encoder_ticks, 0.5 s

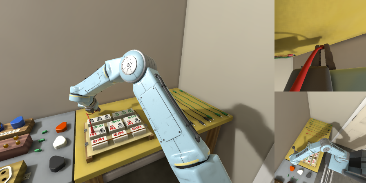R joints -4 45 35 85 -91 71 -96, 679 174 35, 49 -34 -80, 58 81 0, 10. Torso joints 349. Camera 0 198 426, 84 -35 -41, -39 -92 -4
2006,2558,2449,3017,1018,2858,953,10,349

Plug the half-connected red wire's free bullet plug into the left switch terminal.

2026,2537,2495,2856,1201,3080,785,0,348
